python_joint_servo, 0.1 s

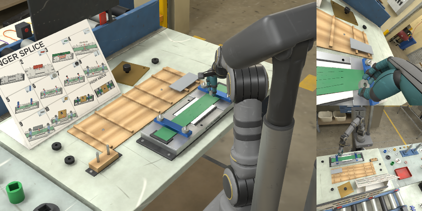R joints 37 9 -13 106 10 29 -12, 390 -339 88, 0 1 -100, 72 -69 -1, 17, tips 12 25 105, 21 54 105, 5 55 105. Torso joints 427. Base. Camera -304 761 953, 53 -62 -58, -77 -64 -2
arm.servo_j([0.641, 0.158, -0.220, 1.847, 0.178, 0.510, -0.207])
arm.gripper.move(0.017)
arm.move_thumb(0.012, 0.025, 0.105)
arm.move_index(0.021, 0.054, 0.105)
arm.move_middle(0.005, 0.055, 0.105)
torso.move(0.427)
base.move(0.000, 0.000, 0.000)

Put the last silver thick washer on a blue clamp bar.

arm.servo_j([0.699, 0.271, -0.276, 1.719, 0.185, 0.524, -0.167])
arm.gripper.move(0.002)
arm.move_thumb(0.013, 0.035, 0.103)
arm.move_index(0.020, 0.050, 0.104)
arm.move_middle(0.005, 0.049, 0.104)
